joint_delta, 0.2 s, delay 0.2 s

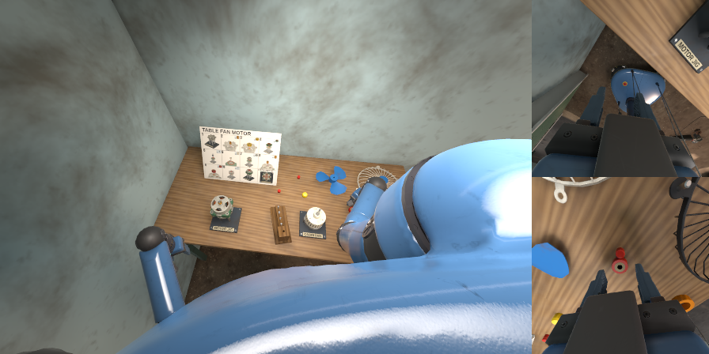R joints 59 15 63 0 -79 16, 307 -585 846, 0 0 -100, -96 -27 0, 52. L joints 6 -12 113 0 -101 -5, 358 243 949, 0 0 -100, 2 -100 0, 52. Torso joints 845. Base. Camera 95 -24 1757, 50 -19 -84, -35 -94 0

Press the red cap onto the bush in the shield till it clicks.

R502502498501499502500 L500500500500500500500 B500500500
